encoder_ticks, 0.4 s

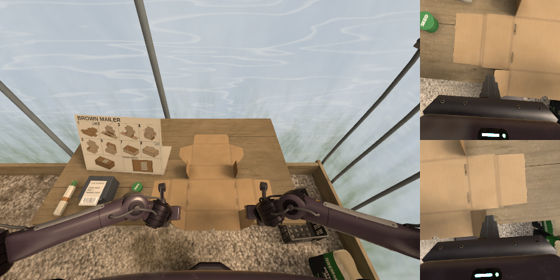R joints 29 54 -76 109 -37 -52 111, 370 -189 883, 31 -2 -95, 0 -100 2, 0. L joints 26 50 -72 108 -39 -56 112, 366 168 882, 31 2 -95, 2 -100 -2, 0. Torso joints 918. Base. Head 0 49. Camera 129 0 1626, 65 0 -76, 0 -100 0
2380,2663,1180,3286,1625,1455,3316,0,2340,2619,1223,3281,1606,1407,3322,0,918,0,0,2048,2048,2609

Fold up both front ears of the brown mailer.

2368,2643,1189,3297,1659,1505,3315,0,2346,2598,1217,3290,1636,1462,3331,0,917,0,0,2048,2048,2609
